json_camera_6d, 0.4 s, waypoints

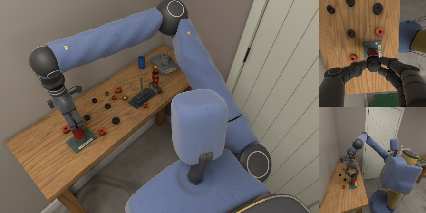R -371 64 915, -1 67 74, 65 57 -51, 27, tips 0 -25 175, 15 25 177, -15 24 177. Base. Camera 881, 2 -66 -75
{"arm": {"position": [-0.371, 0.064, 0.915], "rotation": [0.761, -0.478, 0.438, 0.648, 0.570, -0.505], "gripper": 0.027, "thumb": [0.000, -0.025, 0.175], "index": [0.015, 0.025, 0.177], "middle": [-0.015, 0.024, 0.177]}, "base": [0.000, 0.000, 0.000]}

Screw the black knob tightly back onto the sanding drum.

{"arm": {"position": [-0.370, 0.063, 0.916], "rotation": [1.000, 0.026, 0.010, -0.013, 0.744, -0.668], "gripper": 0.012, "thumb": [0.000, 0.003, 0.163], "index": [0.015, 0.003, 0.169], "middle": [-0.015, 0.002, 0.169]}, "base": [0.000, 0.000, 0.000]}
